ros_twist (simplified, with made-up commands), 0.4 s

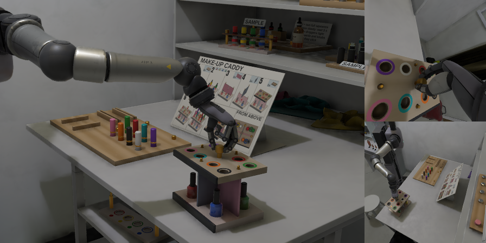R 164 -706 927, -9 2 -100, 25 -97 -4, 14, tips 12 26 105, 19 51 105, 6 55 105, -9 36 47. Base. Camera -838 -1145 1327, 84 46 -30, 48 -88 2

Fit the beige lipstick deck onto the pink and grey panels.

twist: {linear: {x: 0.000, y: -0.001, z: -0.002}, angular: {x: 0.00, y: 0.00, z: 0.00}}
gripper: {position: 0.018}
thumb: {thumb_x: -0.004, thumb_y: -0.046, thumb_z: 0.012}
index: {index_x: 0.002, index_y: 0.023, index_z: 0.004}
middle: {middle_x: -0.001, middle_y: 0.030, middle_z: 0.009}
ring: {ring_x: 0.000, ring_y: 0.000, ring_z: 0.000}
cmd_vel: {linear: {x: 0.000, y: 0.000}, angular: {z: 0.000}}
